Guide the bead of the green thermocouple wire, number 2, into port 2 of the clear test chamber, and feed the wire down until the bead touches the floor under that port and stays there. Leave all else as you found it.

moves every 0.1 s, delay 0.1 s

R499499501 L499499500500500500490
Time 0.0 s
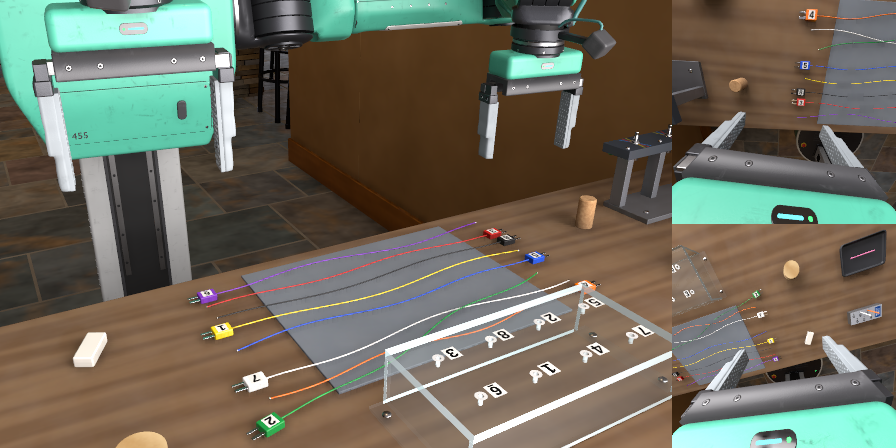C525 R469548372500600501407501464110e377506384 L568574460499600500407500464110e577532552

L497501494500503500500
L494504484500508500470
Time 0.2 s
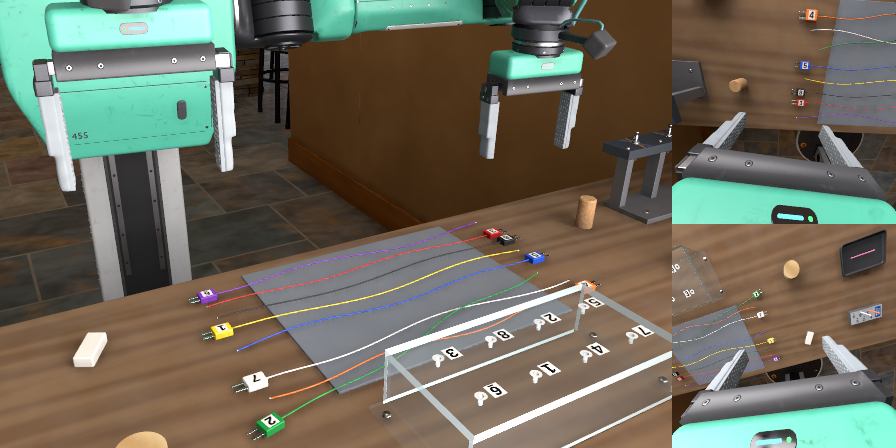C525 R469548372500600501407501464110e377506384 L568574460499600500407500464100e578532552

L492508472500514500500
R498500500 L490512461500520500477
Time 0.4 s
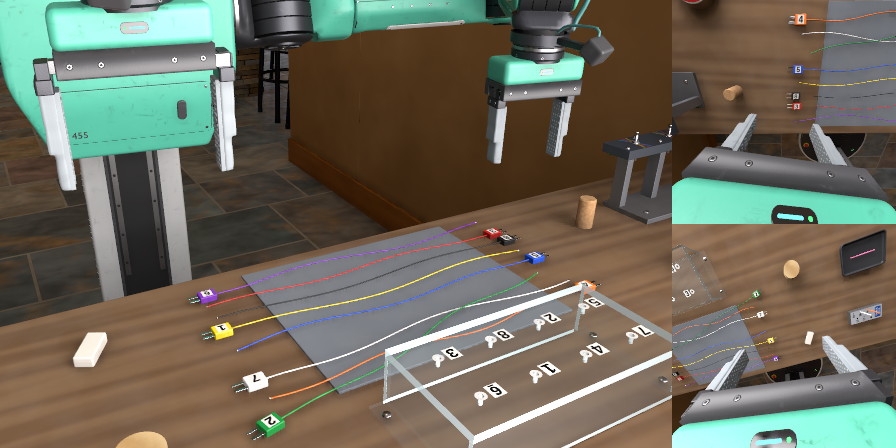C525 R469548372500600501407501464110e377506384 L566576453499600501403499476078e579530545

L488515458500524499500
L488516460499525499476
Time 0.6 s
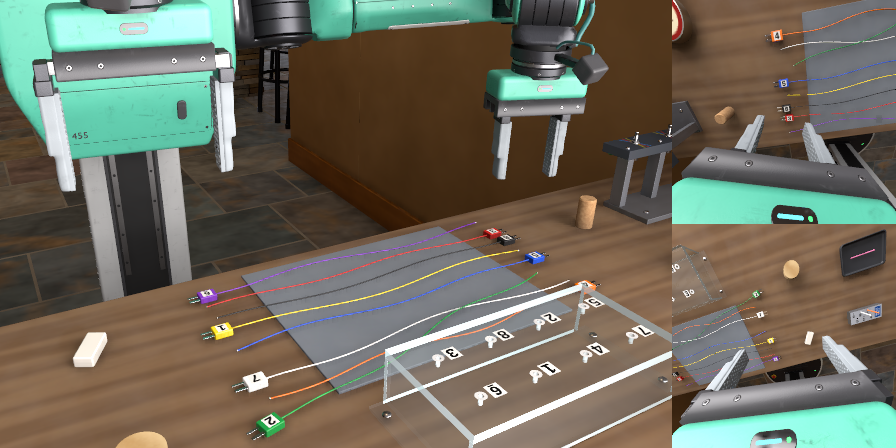C525 R469548372500600501407501464110e377506384 L564579446499600501401499489056e580529539

L490515464499526500500
L491514468499526500476e499496463
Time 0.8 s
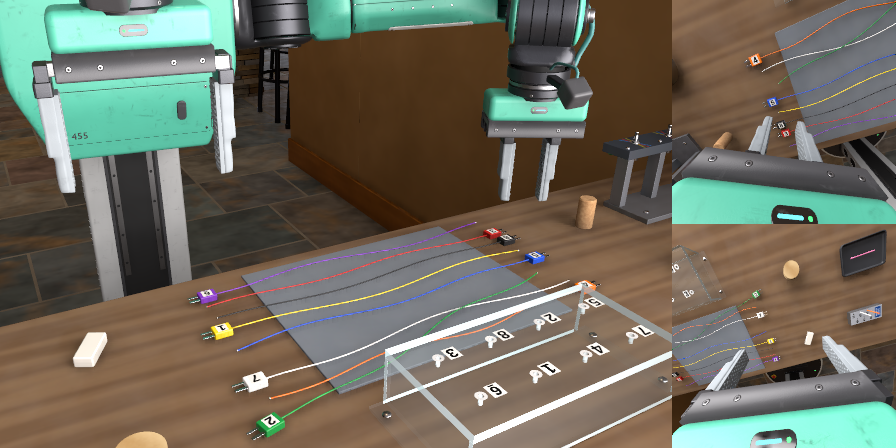C525 R469549372500600501407501464110e377506384 L562582437500600501400500508033e581528530

L492515472499525500500
L493515476499525499500
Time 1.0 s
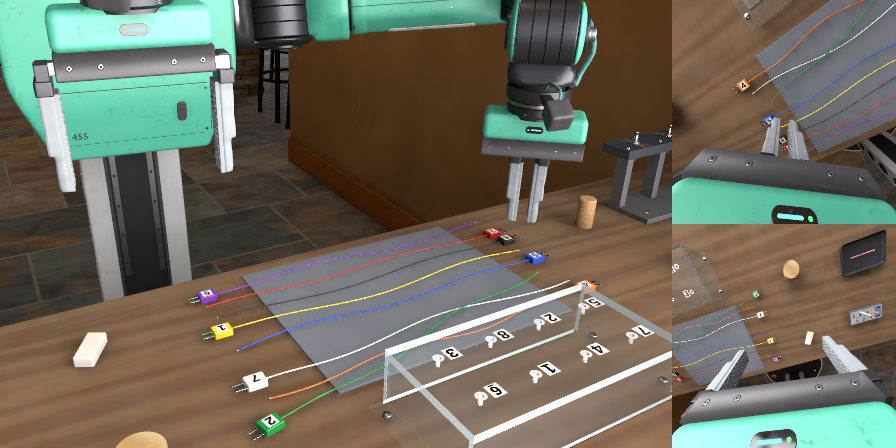C525 R469549372500600501407501464110e377506384 L561586430499600501404499528010e581527522

L495515481499525499500
L495515485499526500500
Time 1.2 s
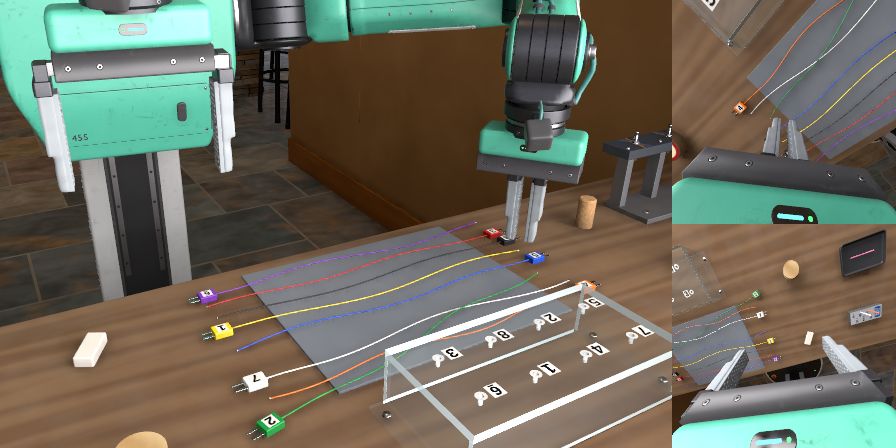C525 R469548372500600501407501464110e377506384 L560590425500600501411500546010e581528517

L496513490500523500500
L497511494500519499500
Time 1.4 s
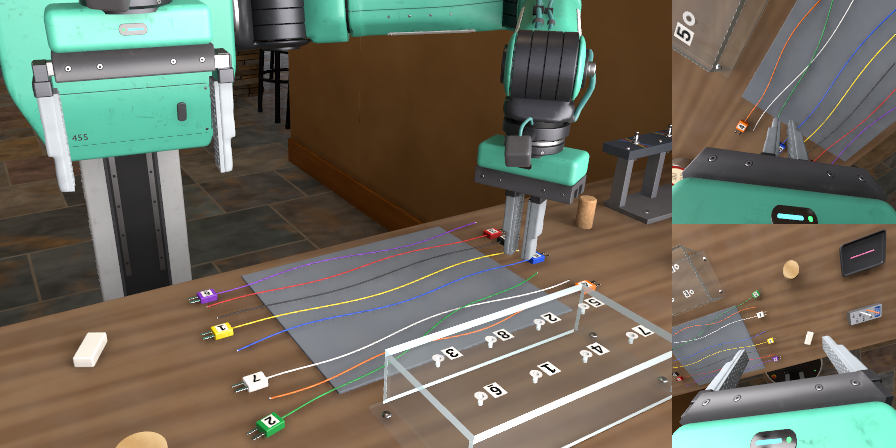C525 R469548372500600501407501464110e377506384 L559593422500600500422499563010e580529513

L498508497499515499503e499500493
L499506499499511500500
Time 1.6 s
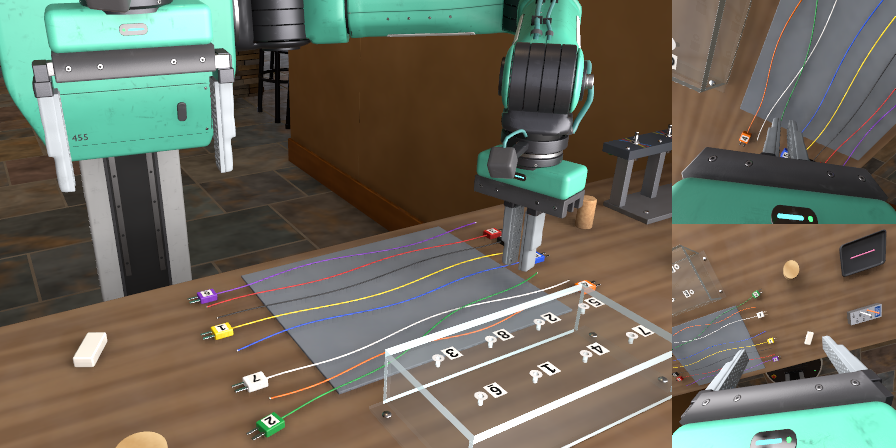C525 R469548372500600501407501464110e377506384 L559596421500600500431500573013e580530511

L499503500500507500496
hold
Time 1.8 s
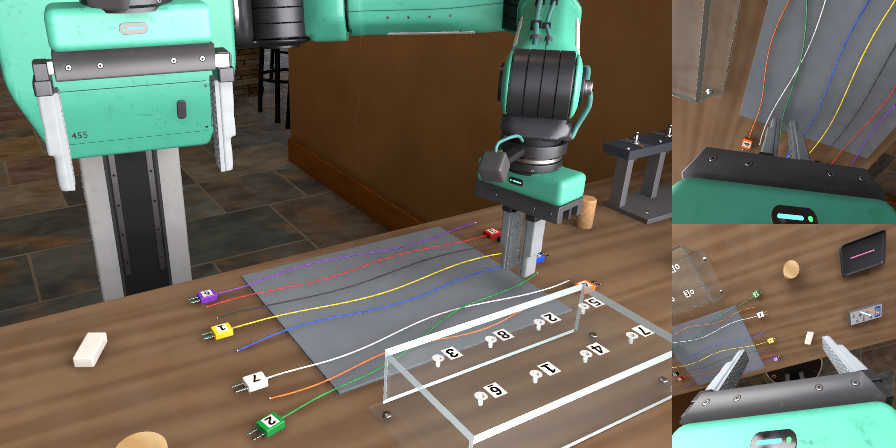C525 R469548372500600501407501464110e377506384 L559597420500600500437500578013e580529511

hold
hold
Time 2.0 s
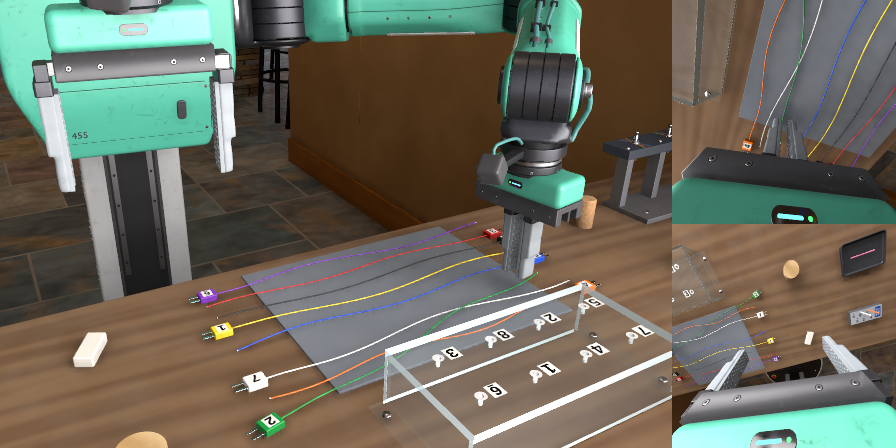C525 R469549372500600501407501464110e377506384 L559597420500600500438500578009e580529510

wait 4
L498498501
hold
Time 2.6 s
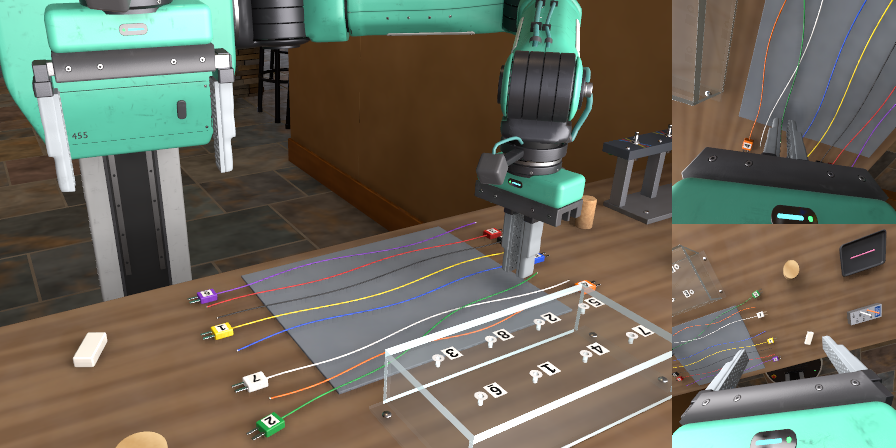C525 R469548372500600501407501464110e377506384 L559597420500600500438500578009e580529510

L499498501
L499498501
hold
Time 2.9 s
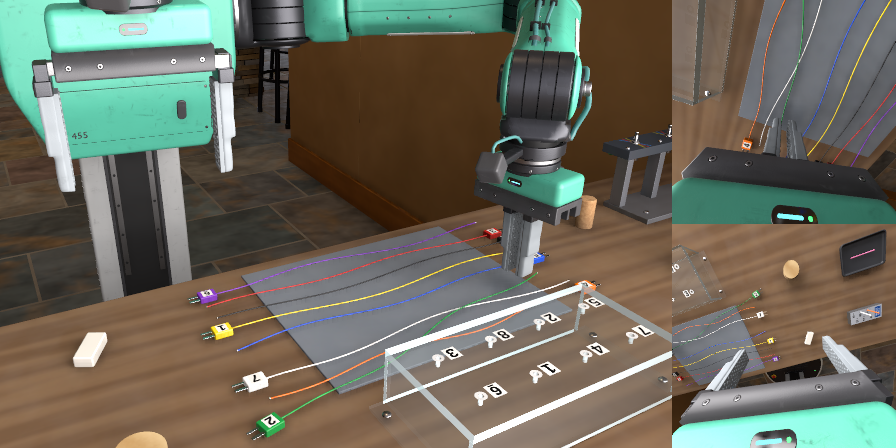C525 R469548372500600501407501464110e377506384 L558597421500600500438500578009e580529510

hold
L499500500
L500502500
L500504500499501500500
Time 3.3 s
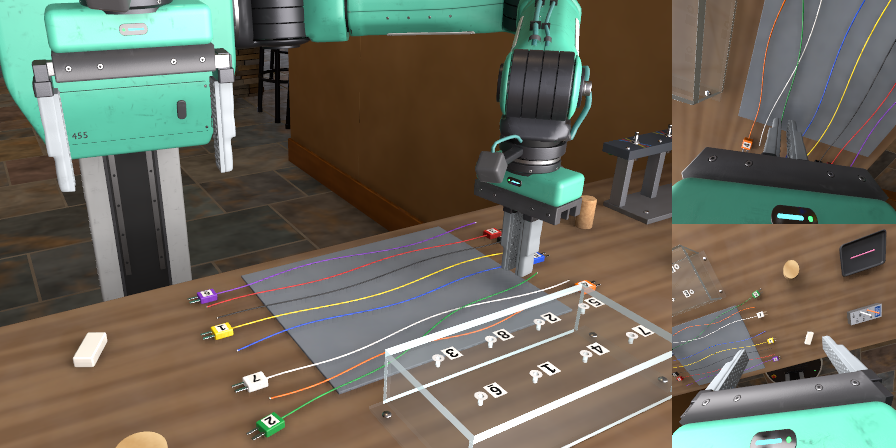C525 R469548372500600501407501464110e377506384 L558597421500600500438500578009e580529510

L500504501
L499504501
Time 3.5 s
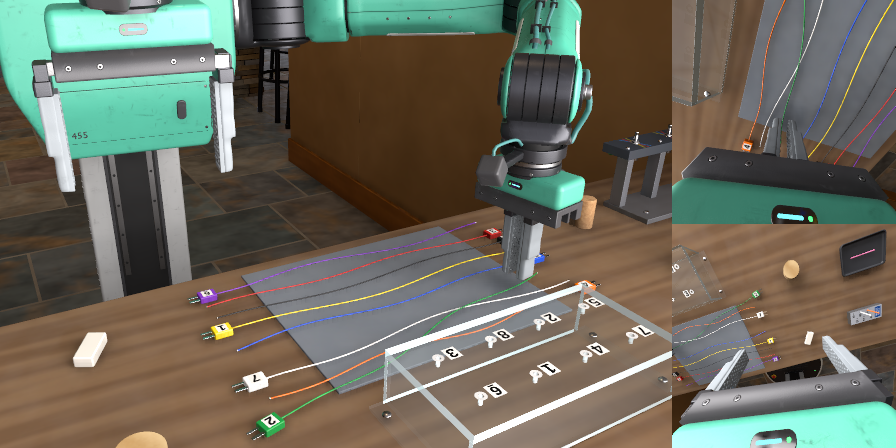C525 R469548372500600501407501464110e377506384 L559598420500600500438500579009e580530511

L499504500
L499503500
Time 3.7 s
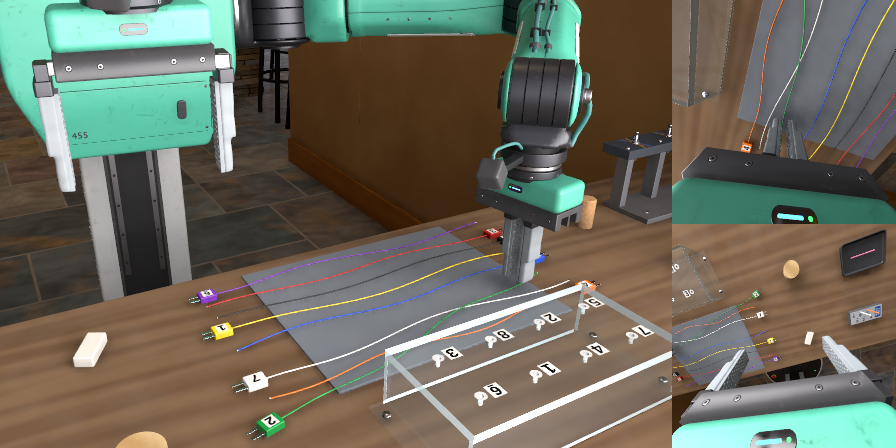C525 R469548372500600501407501464110e377506384 L559600421500600499438500579009e580530511

L499503501
L498503501
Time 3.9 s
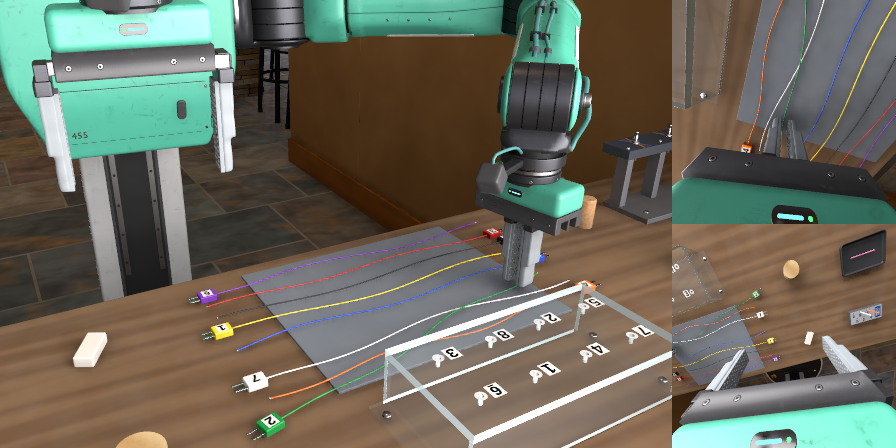C525 R469548372500600501407501464110e377506384 L559600420500600500438500579009e580531511

L499503501
L499503500
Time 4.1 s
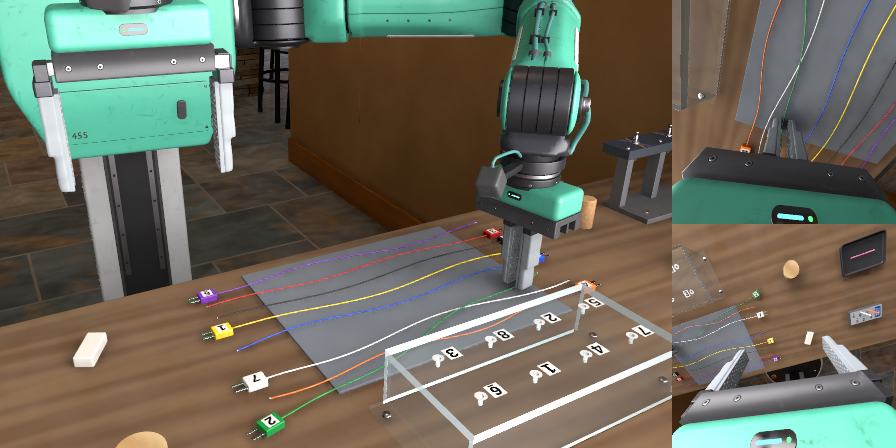C525 R469548372500600501407501464110e377506384 L559601421500600499438500579009e580531511

L499503500
L499499501
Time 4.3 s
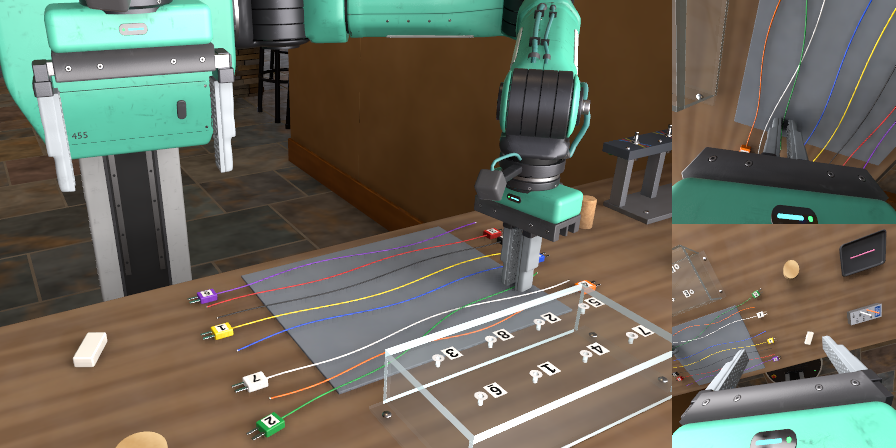C525 R469548372500600501407501464110e377506384 L559602421500600499438500579009e580531510

hold
hold
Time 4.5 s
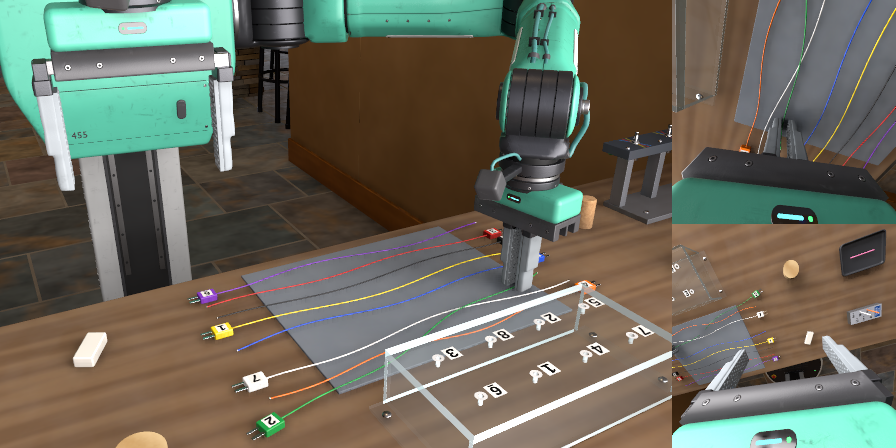C525 R468548372500600501407501464110e377506384 L559602421500600500438500579009e580531510

hold
L499499500
hold
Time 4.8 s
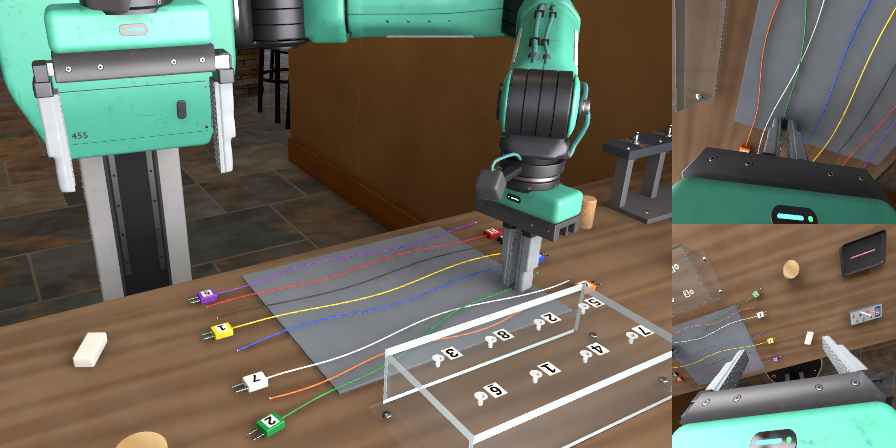C525 R469548372500600501407501464110e377506384 L559602421500600500438500579009e580531511

L498499499500501500500
L494499498500502500500
L489499496500504500500
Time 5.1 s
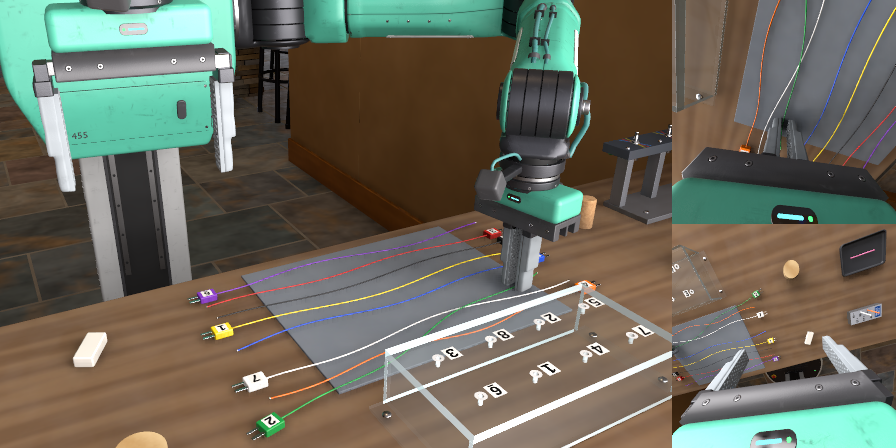C525 R469548372500600501407501464110e377506384 L559602420500600500439500579009e580531510

L485499494500506500500
L483499494500506500500
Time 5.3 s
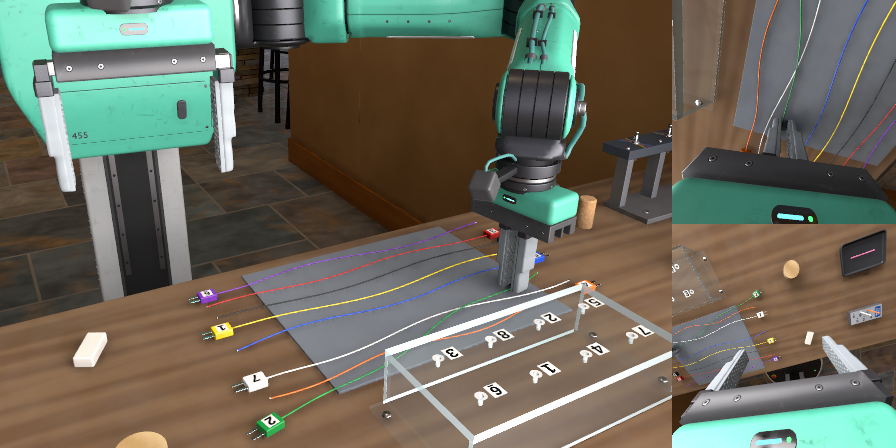C525 R469548372500600501407501464110e377506384 L557602420500600500441500581009e580531509

L486499495500505500500
L491499497
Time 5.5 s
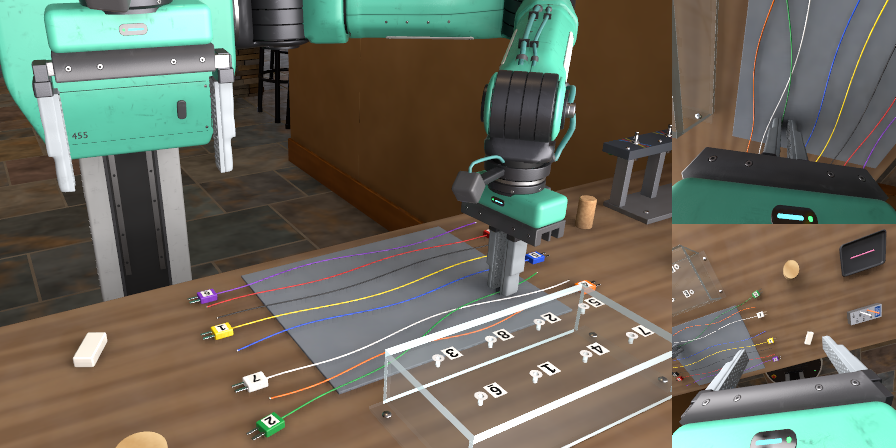C525 R469548372500600501407501464110e377506384 L553602418500600500445500584009e579531506

L495499499
hold
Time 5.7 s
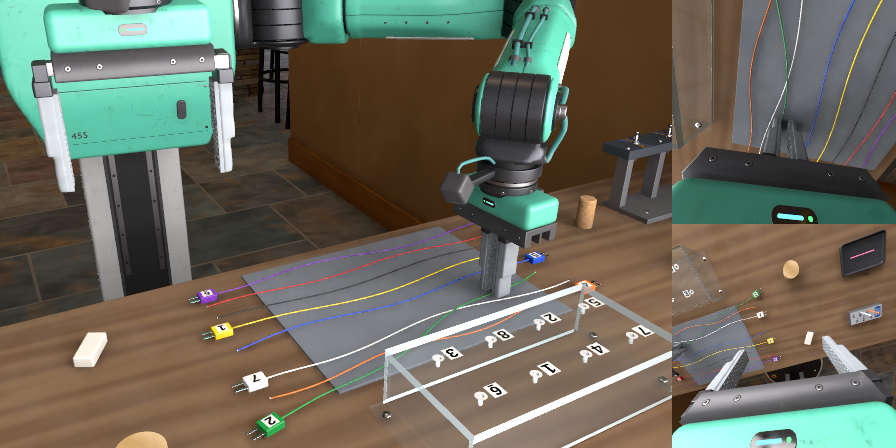C525 R469548372500600501407501464110e377506384 L551602417500600500447500585009e579531505

hold
hold
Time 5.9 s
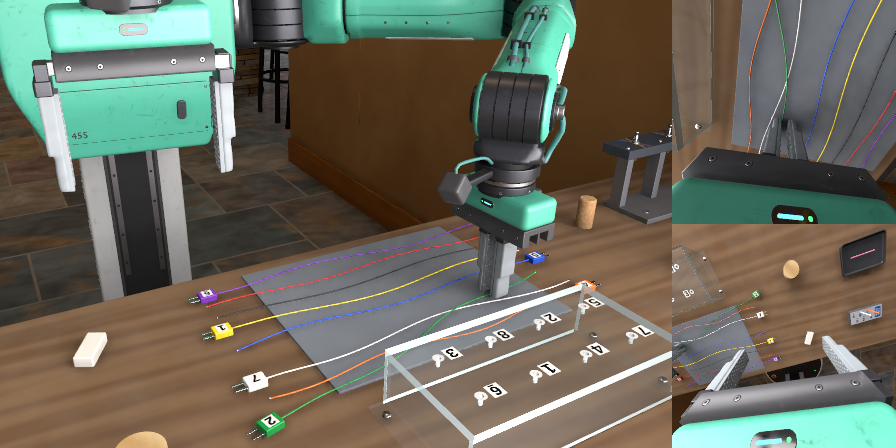C525 R469548372500600501407501464110e377506384 L551602417500600500447500585009e579531505

L498500500
L497500499500501499491
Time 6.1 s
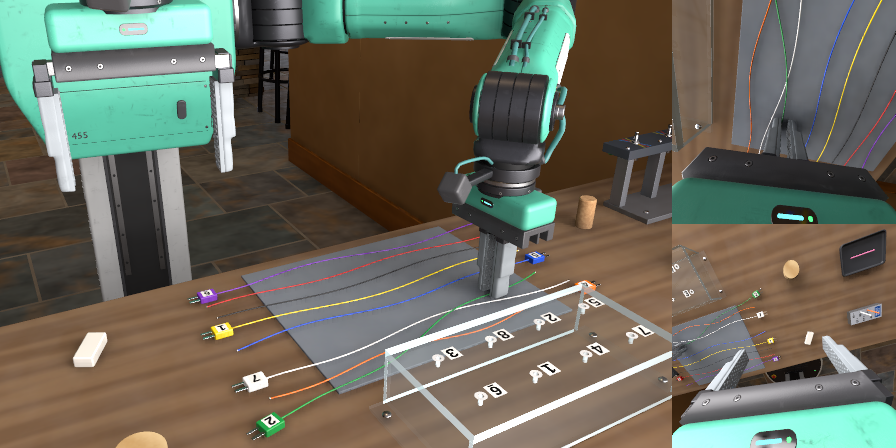C525 R469548372500600501407501464110e377506384 L551602417500600500447500585009e579531505

hold
L497500499499500500500
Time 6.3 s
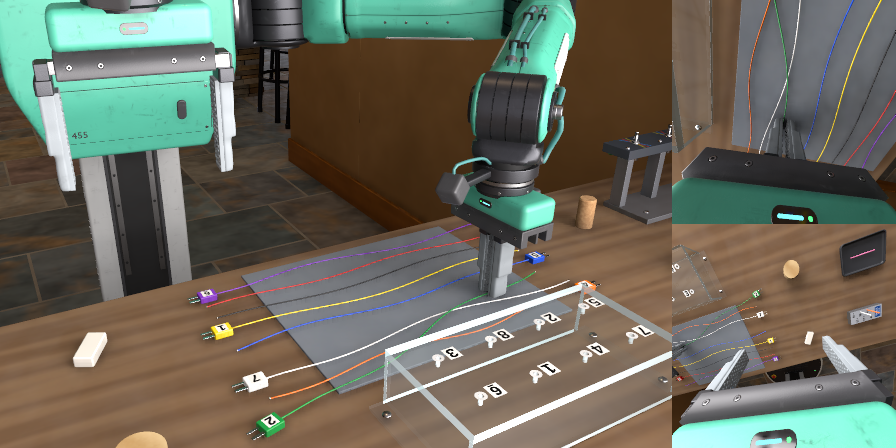C525 R469548373500600501407501464110e377506384 L551602417500600500448500585000e579531504

hold
L499499500
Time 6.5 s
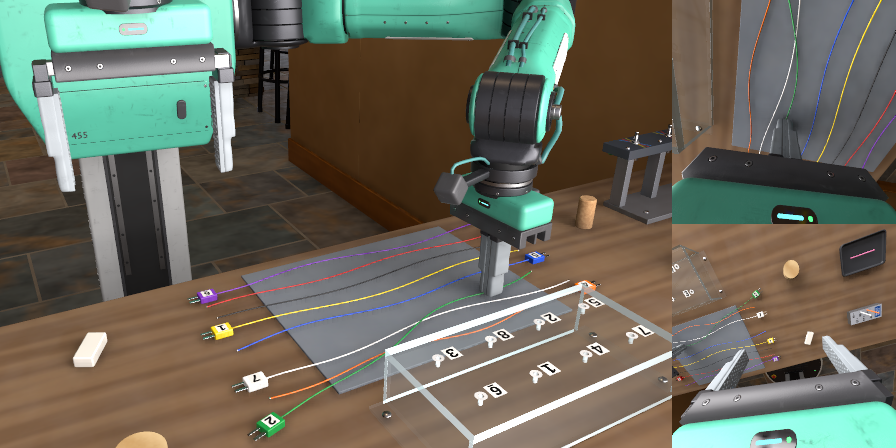C525 R469548372500600501407501464110e377506384 L550602417500600500447500585000e579531504

L499492497498498501500
L499483494496496502500
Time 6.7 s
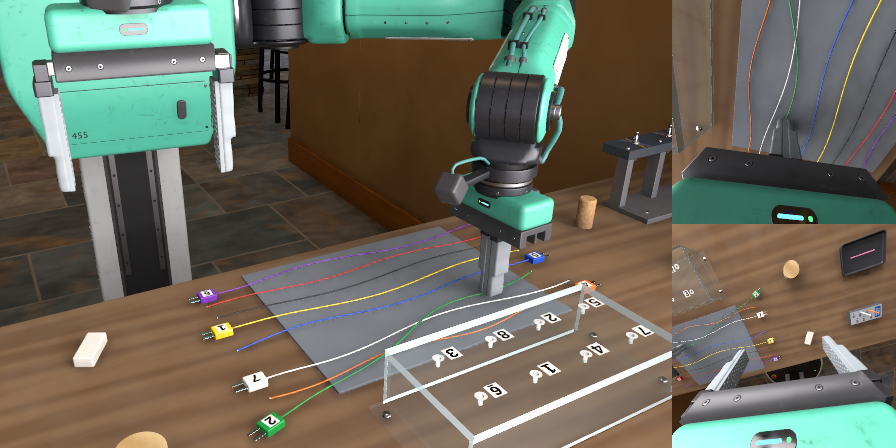C525 R469549372500600501407501464110e377506384 L550602416500600499447501585000e579531504

L499474491491492504500
L499470488485488507500e503496517
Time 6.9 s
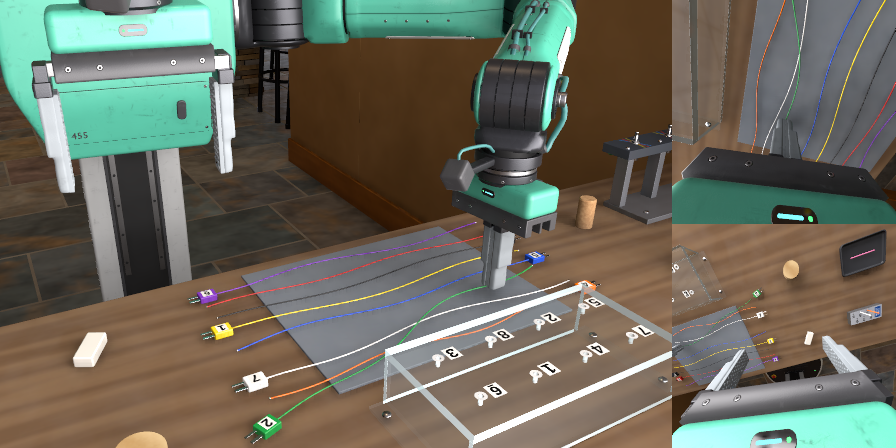C525 R469549372500600501407501464110e377506384 L550596414497600492442504581000e579531507

L500469485483487508500e503496519
L500470482483486508500e502497515
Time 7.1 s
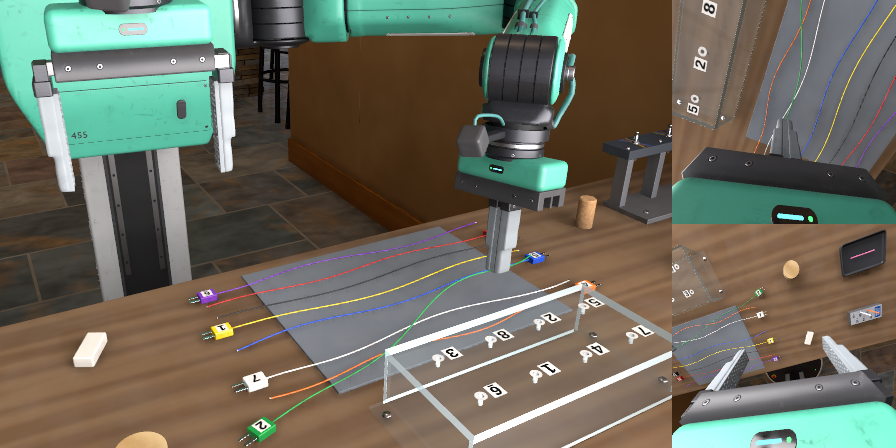C525 R469548372500600501407501464110e377506384 L551591411493598482435509575000e580530510

L499471480483486508500
L499472479483486508500
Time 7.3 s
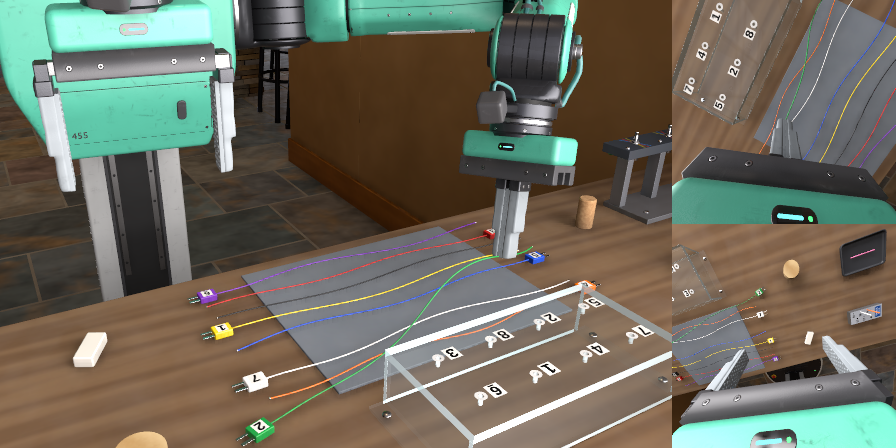C525 R469548372500600501407501464110e377506384 L551583406490593465425516564000e581529515

L500475478483486508500
L500477478483486507500
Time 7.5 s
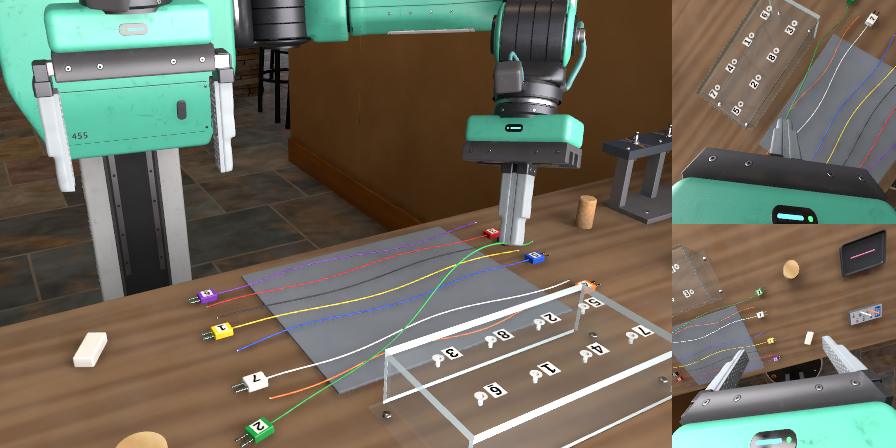C525 R469548372500600501407501464110e377506384 L551579402489589456419518556000e581529516

L499479477483486507500
L499480476483487508500
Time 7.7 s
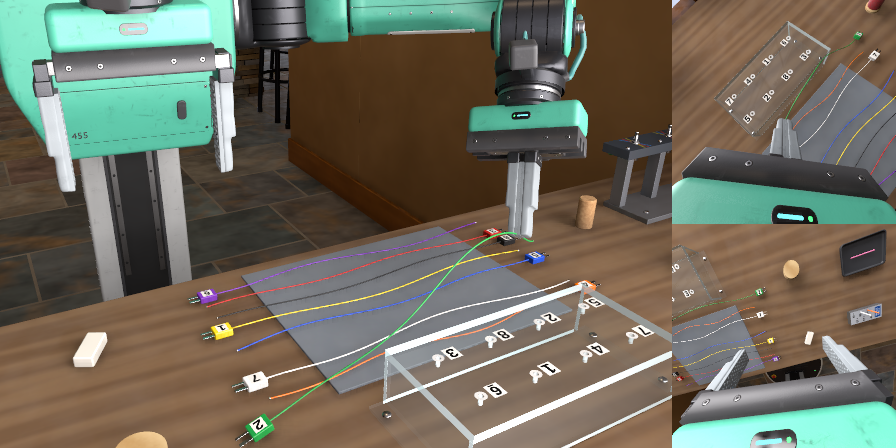C525 R469548372500600501407501464110e377506384 L551573396490580441411520541000e581530518

L500483476482486508500
L500485476482486508500
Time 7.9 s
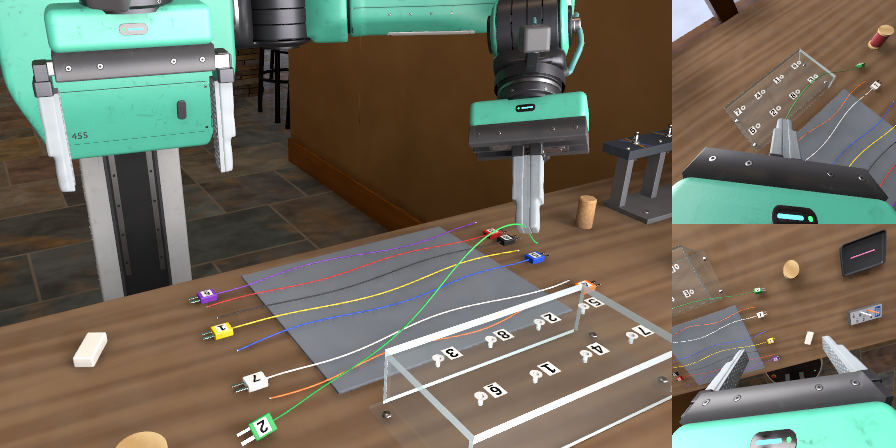C525 R469548372500600501407501464110e377506384 L551570391492573432407519532000e581531518

L500487477483486508500
L500491478483486507500
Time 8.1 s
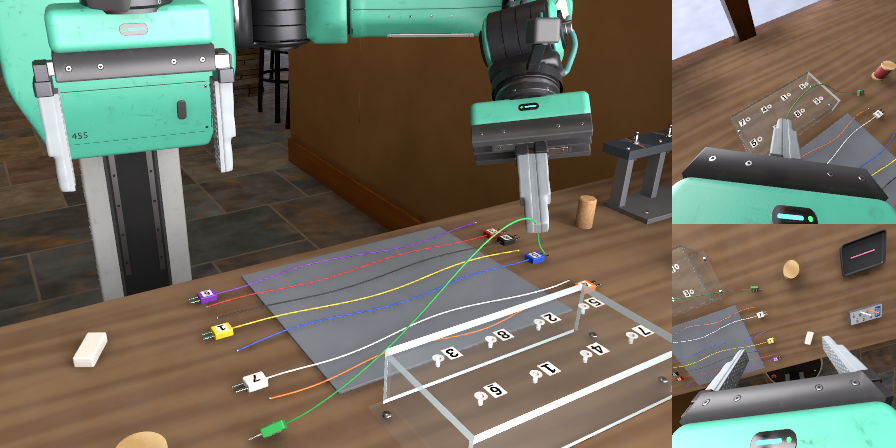C525 R469548372500600501407501464110e377506384 L552567386496563423403517519000e581532518

L499494479483486507500
L499496480483486508500
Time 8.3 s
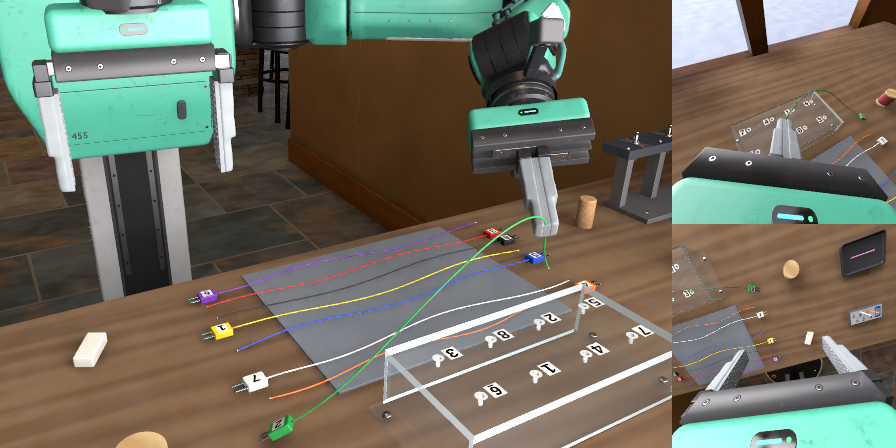C525 R469548372500600501407501464110e377506384 L552566381502553415401513506000e581534517

L499498484485488507500
L499500488487490505500
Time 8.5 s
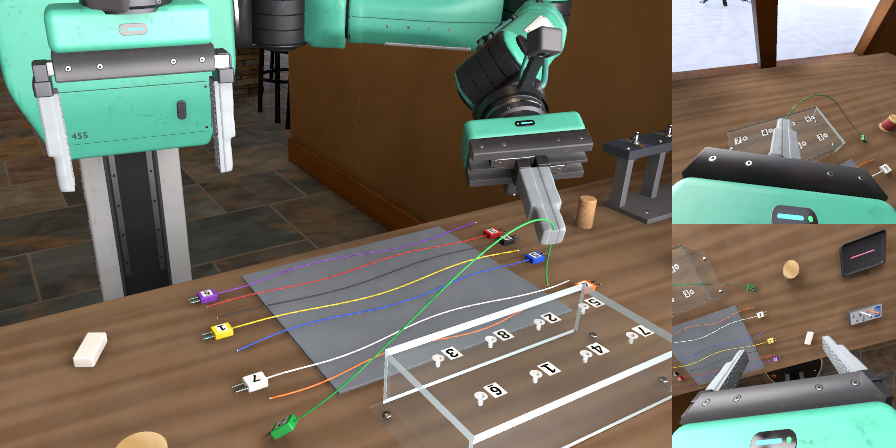C525 R469548372500600501407501464110e377506384 L552565376508542410400507495000e580539514

L500501492490492504500
L499501495493495503500
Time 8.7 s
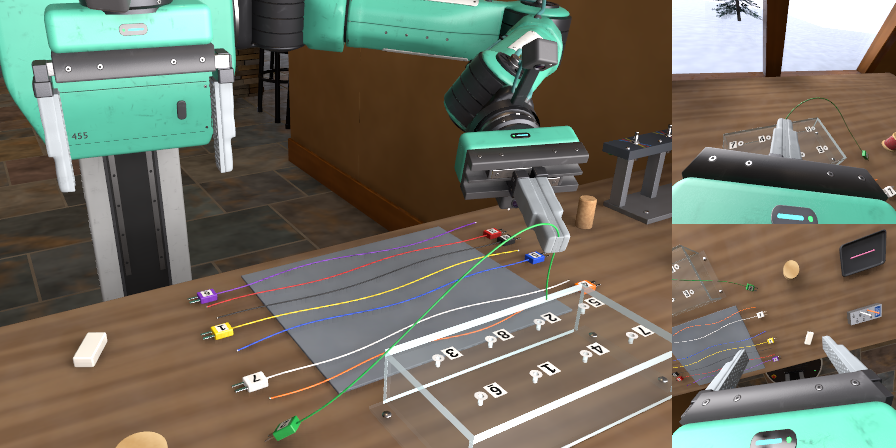C525 R469548372500600501407501464110e377506384 L552566374513534407401502486000e580545511

L499500497496497501500
hold
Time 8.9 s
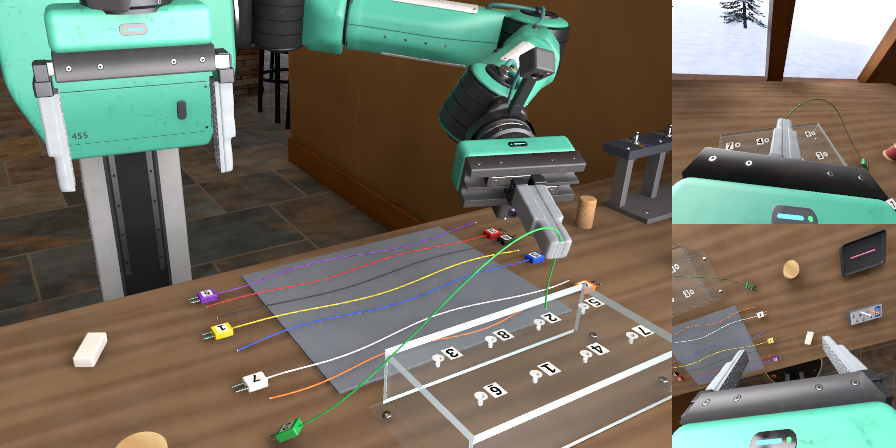C525 R469548372500600501407501464110e377506384 L552566373515531406401500485000e579547511

hold
hold
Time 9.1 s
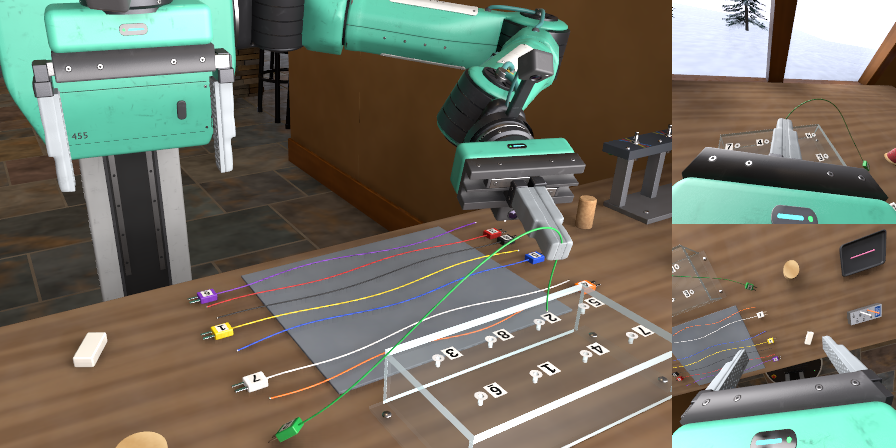C525 R469548372500600501407501464110e377506384 L552566373516530406401500484000e579547510

hold
hold
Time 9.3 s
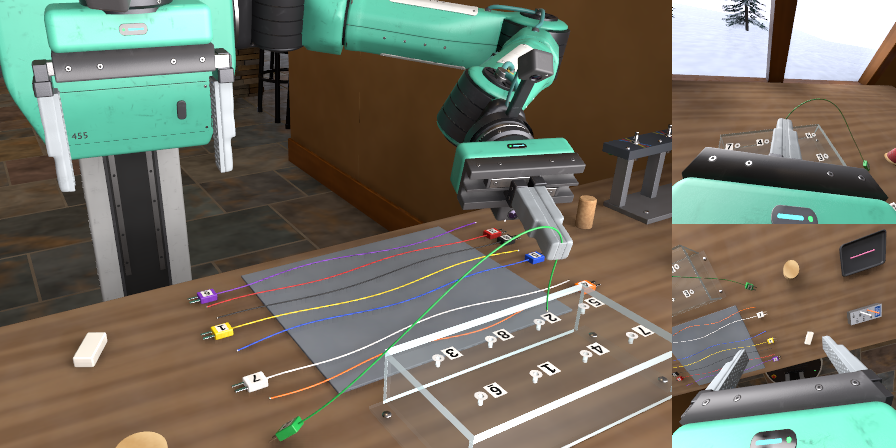C525 R469548372500600501407501464110e377506384 L552566373516530406401500484000e579547511

hold
L496501501e500499498
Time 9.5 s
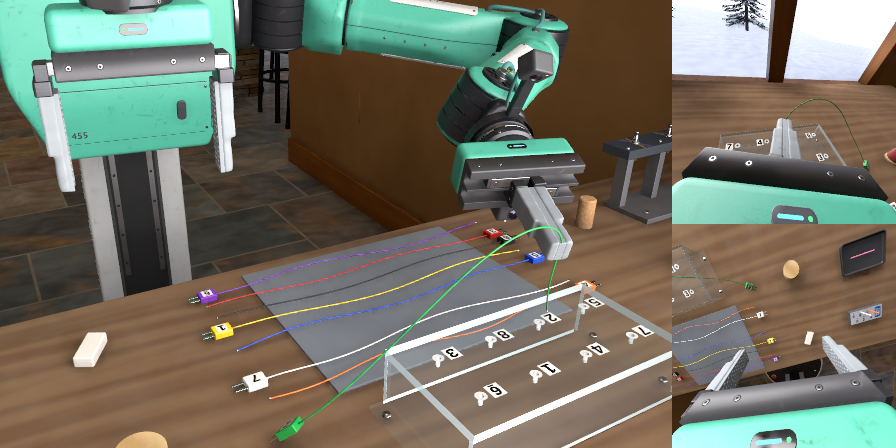C525 R469548372500600501407501464110e377506384 L552566373516530406401500484000e579547511

L494503501e500498497
L495504501e499501496
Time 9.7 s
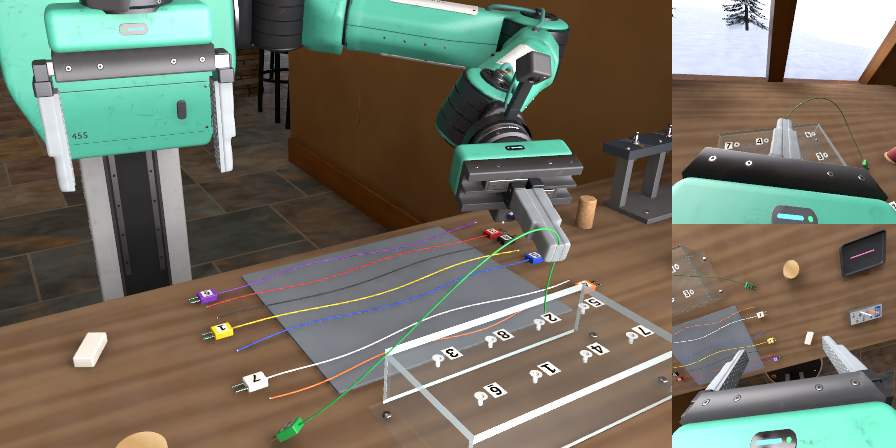C525 R469548372500600501407501464110e377506384 L551567373516531406401500484000e579547510

L497503501e499503497
Le499502497
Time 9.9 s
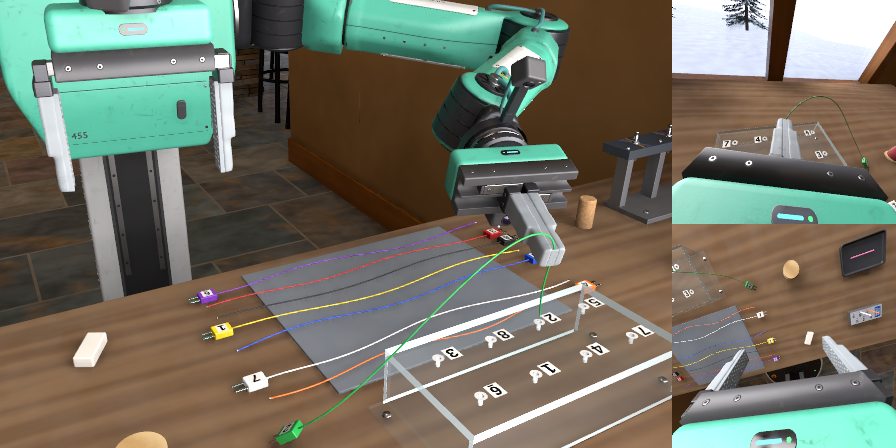C525 R469549372500600501407501464110e377506384 L551568373516531406401501484000e579547510

hold
hold
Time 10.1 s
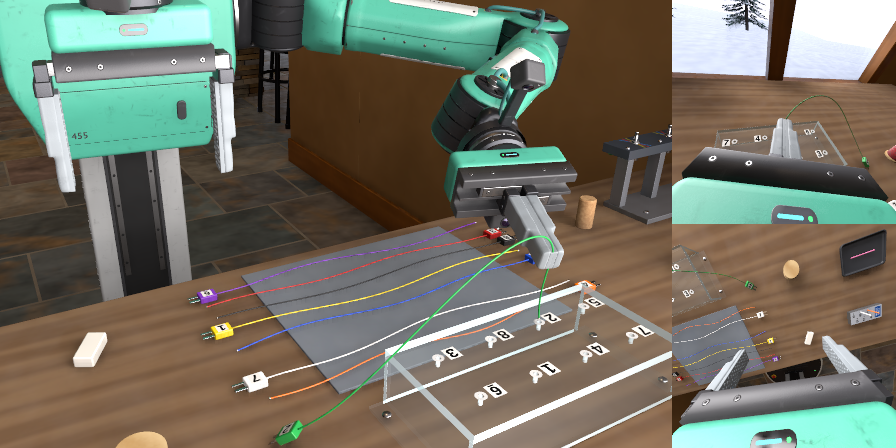C525 R469548372500600501407501464110e377506384 L551569373516531406401501484000e579547510

hold
hold
